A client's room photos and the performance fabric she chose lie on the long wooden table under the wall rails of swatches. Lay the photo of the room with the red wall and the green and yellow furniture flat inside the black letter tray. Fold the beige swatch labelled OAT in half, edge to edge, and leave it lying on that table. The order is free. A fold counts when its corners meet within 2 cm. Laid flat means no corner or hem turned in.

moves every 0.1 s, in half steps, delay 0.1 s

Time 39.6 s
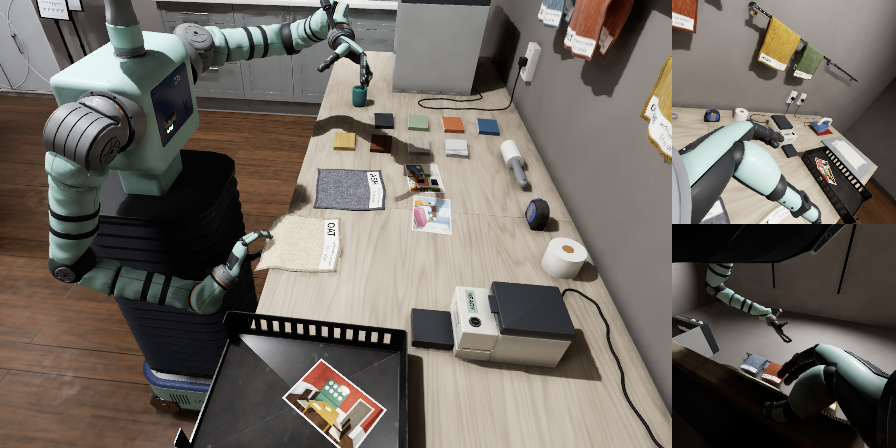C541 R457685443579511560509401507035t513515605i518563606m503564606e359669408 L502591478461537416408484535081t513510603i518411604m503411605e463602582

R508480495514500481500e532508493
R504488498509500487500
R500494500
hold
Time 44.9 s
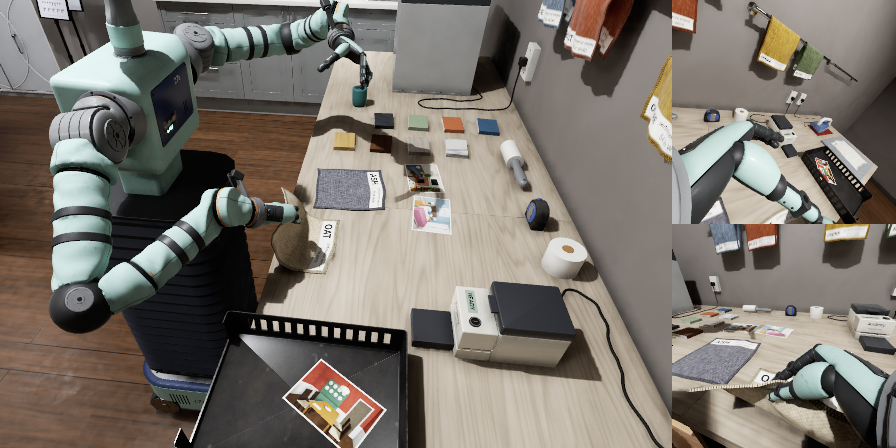C541 R474659440508570571599502487000t512533606i520543606m501541607e398638355 L502591478461537416408484535081t513510603i518411604m503411605e463602582

R534496495503500536500
R538498495503500536500
R542498494503500534500
R544502494503500532500
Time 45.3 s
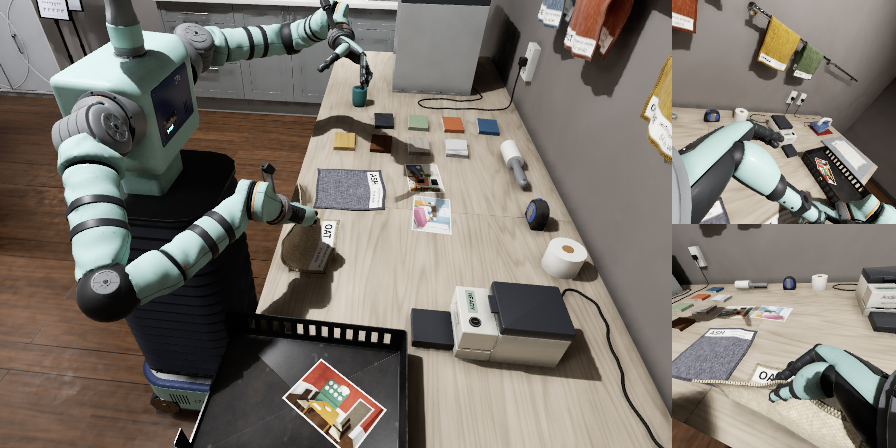C541 R483659439486567573594533487000t512533606i520543606m501541607e416627355 L502591478461537416408484535081t513510603i518411604m503411605e463602582

R544506494505500530500
R544516494504500526500
R542528496502500520500
R532538497501500510500
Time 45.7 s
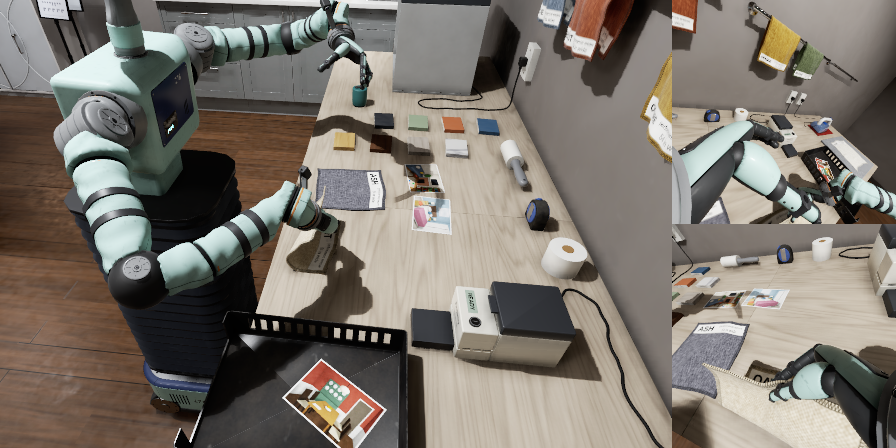C541 R492663438474561575586550489000t512533606i520543606m501541607e424626358 L502591478461537416408484535081t513510603i518411604m503411605e463602582

R520544498
R510548499498502500500
R502546500
R500528500
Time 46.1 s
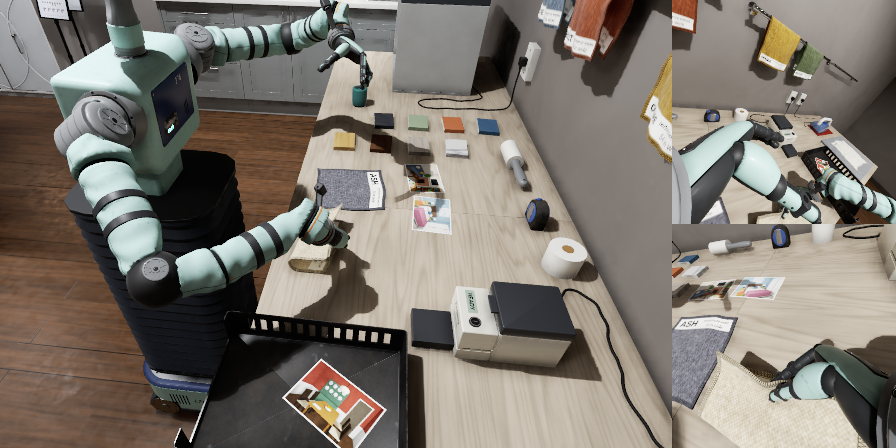C541 R496673437472560575584553489000t512533606i520543606m501541607e427631363 L502591478461537416408484535081t513510603i518411604m503411605e463602582

hold
hold
hold
R495496507500492500500
R491496513500486500500
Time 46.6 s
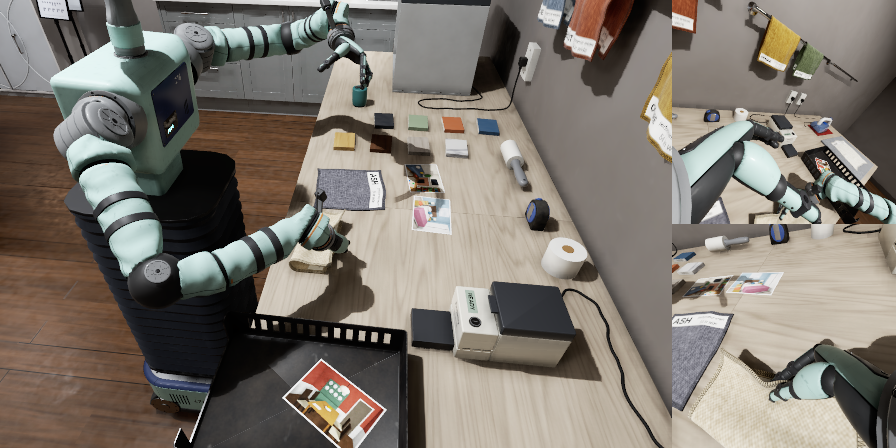C541 R496676437472560575584553489000t512533606i520543606m501541607e428633364 L502591478461537416408484536081t513510603i518411604m503411605e463602582

R493496511500490500500
hold
hold
hold
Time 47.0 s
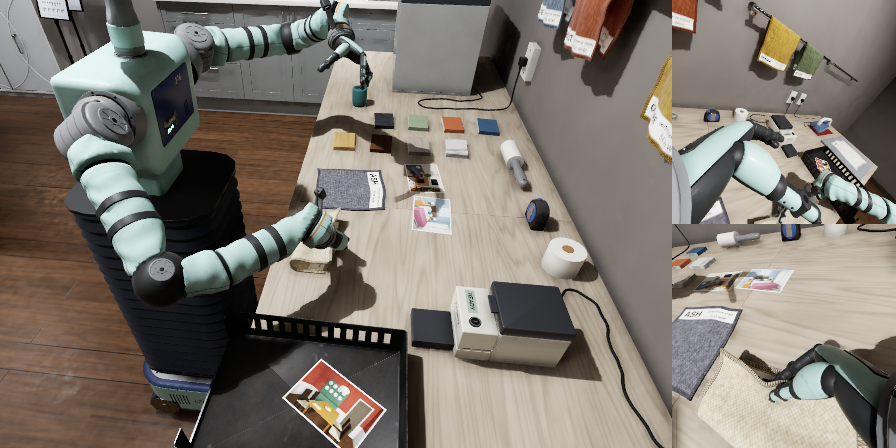C541 R495676439467560573585553494000t512533606i520543606m501541607e428633365 L502591478461537416408484536081t513510603i518411604m503411605e463602582

R500496500t502519494i497490496m502494497
R500494500t501509497i498497498m502500498
R500494500t500495499i499505499m501508499
R502494500t500493499i499508500m501510499
R510494499t501492498i498508499m501510499
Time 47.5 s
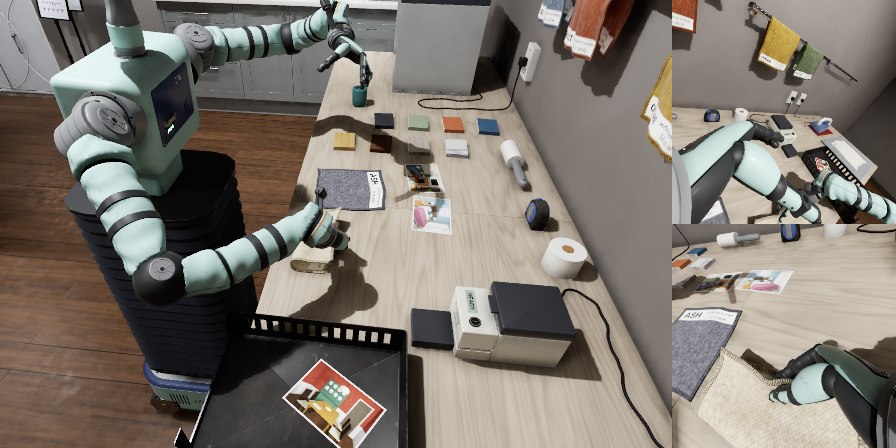C541 R496675439467560573585553494001t512532606i519546605m503545606e429632365 L502591478461537416408484536081t513510603i518411604m503411605e463602582

R518494498m501505500
R530492495t500498499i499502500
R538486495500500496500
R536466497499500486500t500501500i500501500
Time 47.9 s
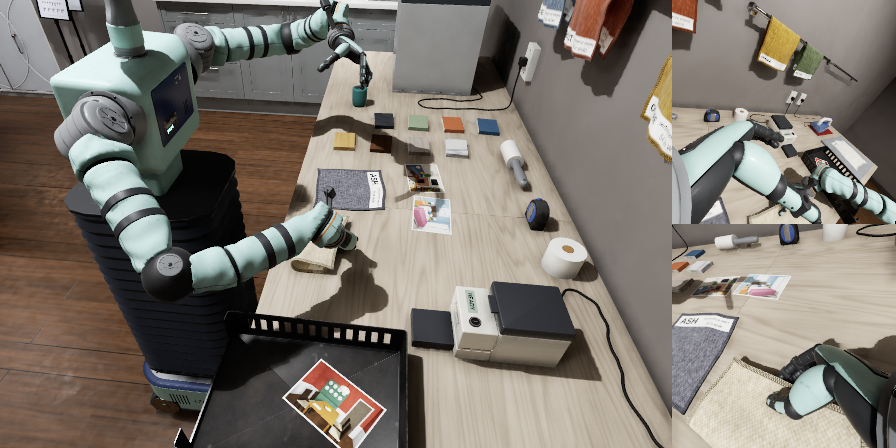C541 R503674438468560573585553494014t513526604i517553605m504552605e433632368 L502591478461537416408484535081t513510603i518411604m503411605e463602582

R528444495496500476500t500503500i501500500m500499500
R507426491495500470500t500494502i501508502m500508501
R486414483497500468500t500476502i500523502m500522502
R469412469497500468500t500467500i500533499m500533500
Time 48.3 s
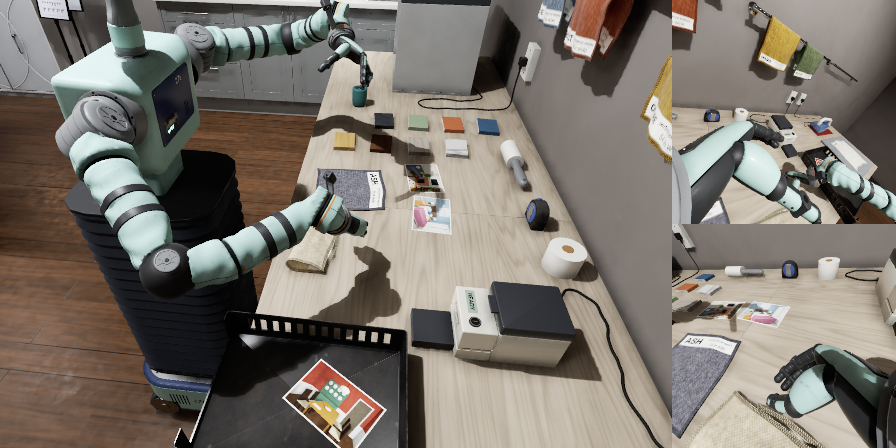C541 R506659435481568571594533493030t512519606i518562607m504561607e430626363 L503591478461537416408484536081t513510603i518411604m503411605e463602582

R458416458497500468500t500470497i500526497
R453418452497500468500i500515497m500517498e433468450
R453422452497500468500
R460438461497498470500
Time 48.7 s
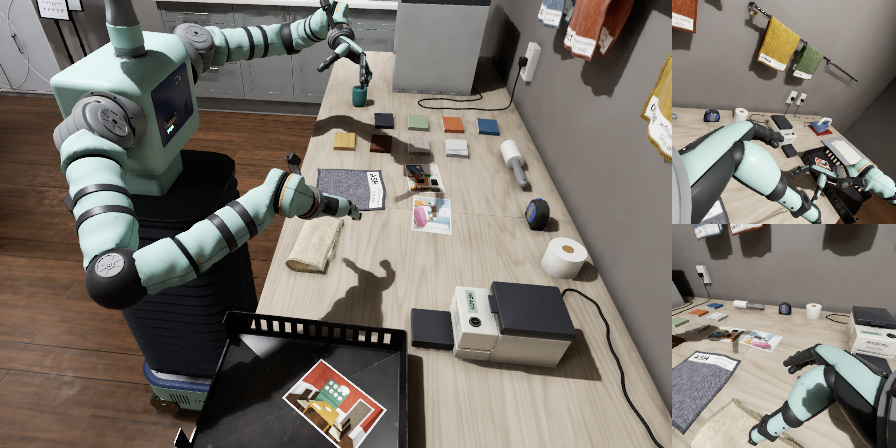C541 R497641425500573569599508492081t512491603i518589604m503588606e416618351 L502591478461537416408484536081t513510603i518411604m503411605e463602582

R470454475497498472500
R483474487498498482500
hold
R498498500500500500500
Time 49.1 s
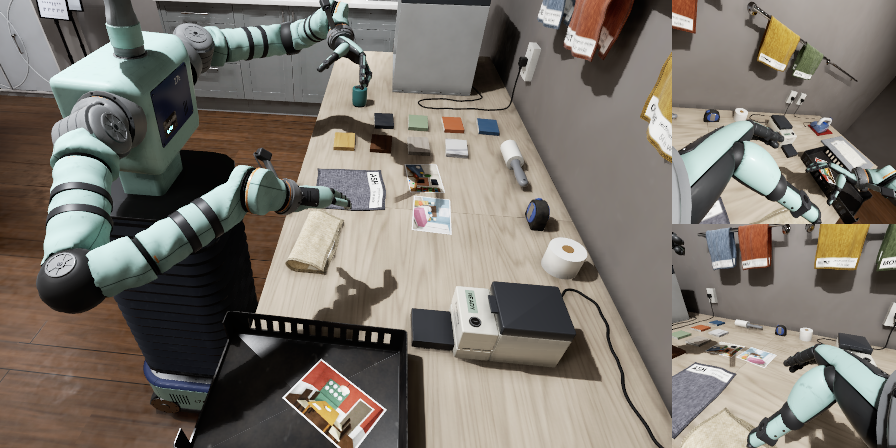C541 R493635421509573568600494493081t512490603i518588605m503589606e408615348 L502591478461537416408484536081t513510603i518411604m503411605e463602582

hold
hold
hold
hold
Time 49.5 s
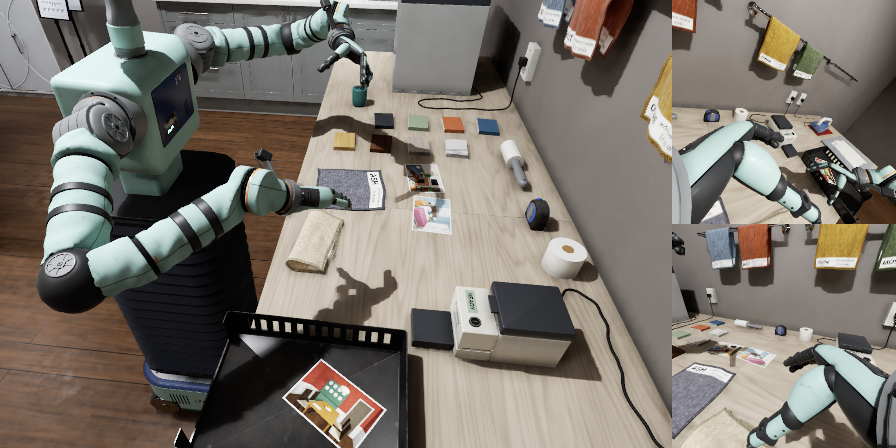C541 R493635421509573568600495492081t512490603i518588605m503589606e408615348 L502591478461537416408484536081t513510603i518411604m503411605e463602582

hold
hold
hold
hold
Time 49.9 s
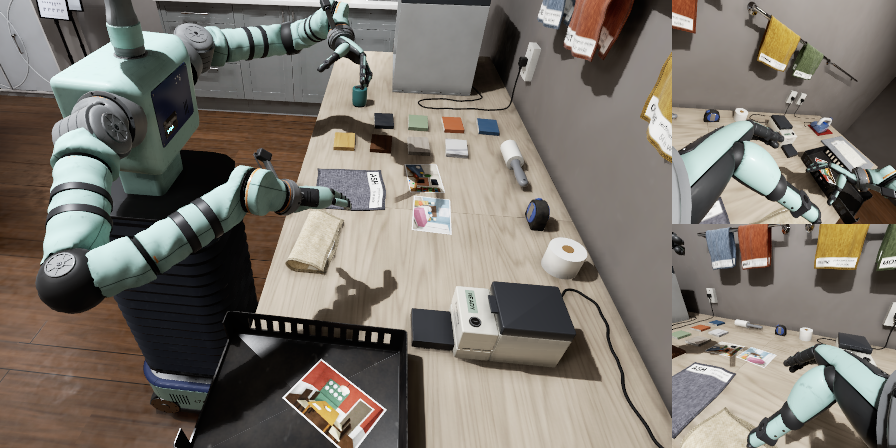C541 R493635421509573568600495492081t512490603i518588605m503589606e408615348 L502591478461537416408484536081t513510603i518411604m503411605e463602582

hold
hold
hold
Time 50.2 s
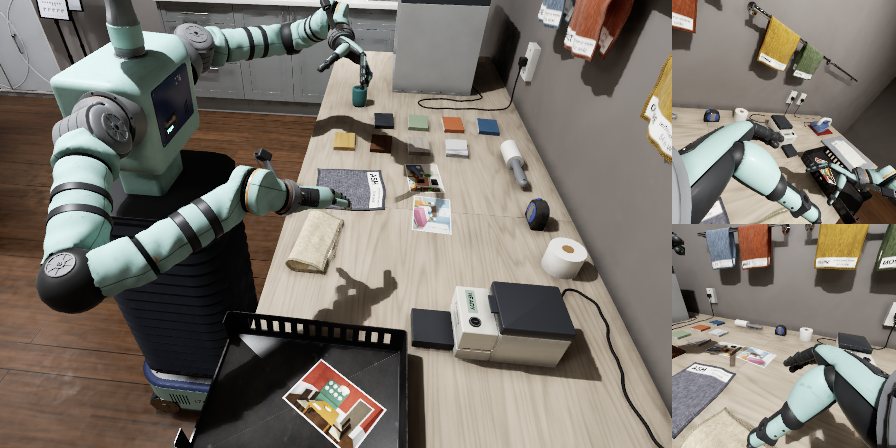C541 R493635421509573568600495492081t512490603i518588605m503589606e408615348 L502591478461537416408484536081t513510603i518411604m503411605e463602582

hold
hold
hold
hold
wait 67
done
